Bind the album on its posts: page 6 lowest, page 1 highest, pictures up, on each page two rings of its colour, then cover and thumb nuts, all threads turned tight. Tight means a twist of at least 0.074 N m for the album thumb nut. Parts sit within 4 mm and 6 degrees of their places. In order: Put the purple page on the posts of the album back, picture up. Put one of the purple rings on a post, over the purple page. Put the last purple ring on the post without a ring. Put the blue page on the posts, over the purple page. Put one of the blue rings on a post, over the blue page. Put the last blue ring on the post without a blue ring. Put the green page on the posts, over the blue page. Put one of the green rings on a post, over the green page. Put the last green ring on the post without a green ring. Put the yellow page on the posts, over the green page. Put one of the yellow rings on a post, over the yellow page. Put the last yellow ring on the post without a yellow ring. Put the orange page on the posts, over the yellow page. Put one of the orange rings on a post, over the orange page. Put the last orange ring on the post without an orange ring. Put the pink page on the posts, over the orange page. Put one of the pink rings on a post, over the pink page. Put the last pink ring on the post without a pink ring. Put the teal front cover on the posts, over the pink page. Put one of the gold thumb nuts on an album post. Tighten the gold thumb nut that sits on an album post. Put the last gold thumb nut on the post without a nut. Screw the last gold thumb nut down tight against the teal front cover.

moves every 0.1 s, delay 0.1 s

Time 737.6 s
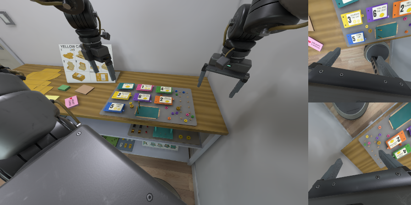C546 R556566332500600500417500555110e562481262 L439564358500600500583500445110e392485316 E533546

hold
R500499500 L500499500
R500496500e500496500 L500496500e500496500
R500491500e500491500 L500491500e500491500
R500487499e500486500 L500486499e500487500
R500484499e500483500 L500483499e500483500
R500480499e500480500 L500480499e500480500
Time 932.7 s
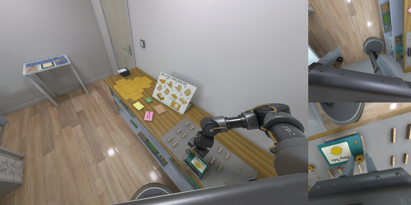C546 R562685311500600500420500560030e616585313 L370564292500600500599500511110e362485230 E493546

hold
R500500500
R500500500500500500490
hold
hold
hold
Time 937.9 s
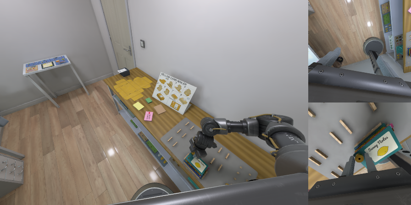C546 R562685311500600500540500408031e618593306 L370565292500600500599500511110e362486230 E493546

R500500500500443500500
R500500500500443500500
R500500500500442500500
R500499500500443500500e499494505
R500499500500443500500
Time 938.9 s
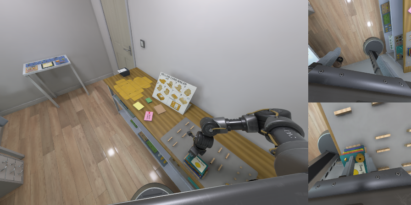C546 R562685311500600500561500579031e617588310 L370564292500600500599500511110e362485230 E493546

R500500500500443500500e499494504
R500500500500443500500
R500500500500443500500
R500500500500442500500
R500500500500443500500
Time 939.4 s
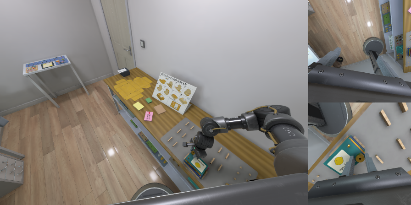C546 R562685311500600501464500593031e616586312 L370565292500600500599500511110e362486230 E493546

R500500500499446500500e497494506
R500500500499466500500
R500500500500487500500
hold
R500500500500500500490
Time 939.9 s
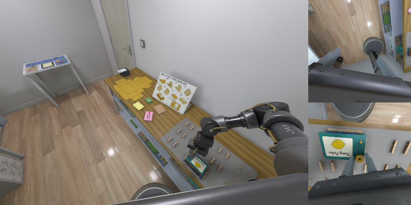C546 R562685311500600500416500554031e615584313 L370564292500600500599500511110e362485230 E493546

hold
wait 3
R500500500500500500496
hold
hold
R500500500500523500500
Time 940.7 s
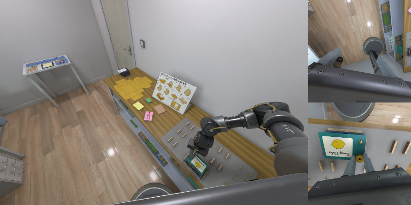C546 R562685311500600500416500554024e615584314 L370564292500600500599500511110e362485230 E493546

R500500500500546500500
R500500500500557500500
R500500500500557500500
R500500499500557500500e502503497
R500500499500557500500
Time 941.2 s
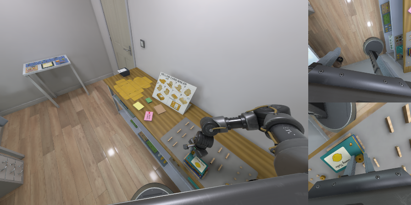C546 R562685311500600500484500599024e616586311 L370564292500600500599500511110e362485230 E493546

R500500500500557500500
R500500500500558500500
R500500500500558500500
R500500500500557500500e501502498
R500500500500557500500
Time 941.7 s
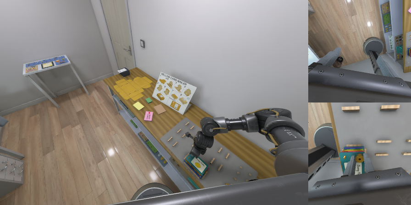C546 R562685311500600500577500564024e617589309 L370564292500600500599500511110e362485230 E493546

R500500499500557500500
R500500499500557500500
R500500499500557500500
R500500499500557500500
R500500500500557500500e501502498
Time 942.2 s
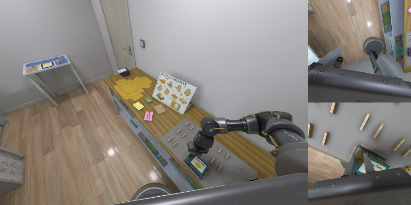C546 R562685311500600500594500466024e618592307 L370565292500600500599500511110e362485230 E493546

R500500500500557500500
R500500500500558500500
R500500500500558500500
R500500500500557500500
R500500500500557500500e501503498
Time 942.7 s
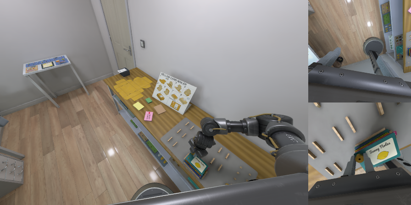C546 R562686311500600500519500402024e619594305 L370565292500600500599500511110e362486230 E493546

R500500500500557500500
R500500500500558500500
R499500500500557500500
R500500500500557500500e500502498
R500500500500557500500
